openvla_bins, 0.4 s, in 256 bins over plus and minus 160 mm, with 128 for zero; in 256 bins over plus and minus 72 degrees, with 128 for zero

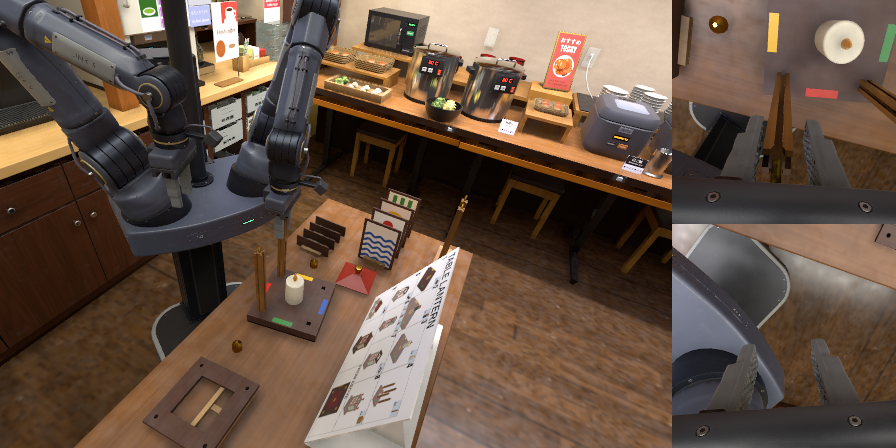R -330 -62 774, -10 78 61, -6 61 -79, 42. L -134 13 904, -12 79 61, -27 56 -78, 31. Base. Camera 772, 11 -78 -61

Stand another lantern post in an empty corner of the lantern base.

128 128 128 128 128 128 98 133 95 103 128 128 128 73 128 128 128
